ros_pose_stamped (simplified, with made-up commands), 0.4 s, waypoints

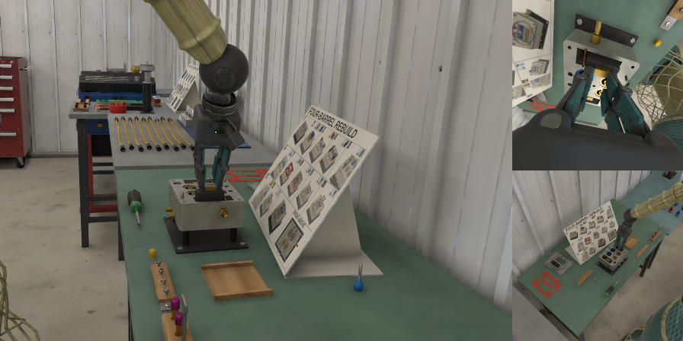R 638 -309 149, -1 37 -93, -100 -2 1, 23. Base. Camera 446 -1247 413, 29 92 -26, 96 -28 6
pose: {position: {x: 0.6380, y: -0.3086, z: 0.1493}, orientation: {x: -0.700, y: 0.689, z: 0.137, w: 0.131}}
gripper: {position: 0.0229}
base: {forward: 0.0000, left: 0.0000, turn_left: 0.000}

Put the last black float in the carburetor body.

pose: {position: {x: 0.6378, y: -0.3083, z: 0.1212}, orientation: {x: -0.697, y: 0.692, z: 0.137, w: 0.132}}
gripper: {position: 0.0002}
